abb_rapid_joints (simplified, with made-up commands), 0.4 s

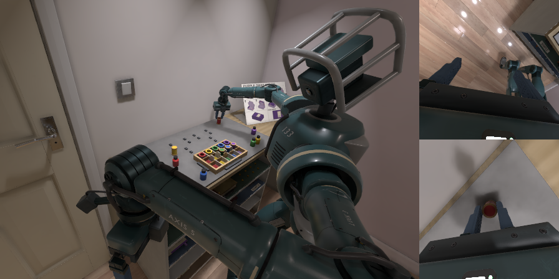R joints 88 72 -101 61 -97 68 -129, 475 -648 64, 14 -23 -96, -86 -51 0, 31. L joints -8 108 17 103 109 -93 17, 375 450 246, 0 0 -100, 0 -100 0, 110. Torso joints 356. Base. Camera 221 643 650, 20 -84 -51, -96 -28 8
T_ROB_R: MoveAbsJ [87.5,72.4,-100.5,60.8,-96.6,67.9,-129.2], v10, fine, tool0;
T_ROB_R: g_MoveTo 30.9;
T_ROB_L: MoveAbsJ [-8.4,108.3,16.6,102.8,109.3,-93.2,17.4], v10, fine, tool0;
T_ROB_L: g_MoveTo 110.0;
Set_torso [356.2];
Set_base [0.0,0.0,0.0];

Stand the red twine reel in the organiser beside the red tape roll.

T_ROB_R: MoveAbsJ [88.9,73.4,-100.2,63.3,-97.7,69.6,-127.9], v30, fine, tool0;
T_ROB_R: g_MoveTo 0.0;
T_ROB_L: MoveAbsJ [-8.3,108.2,16.6,102.8,109.3,-93.3,17.4], v10, fine, tool0;
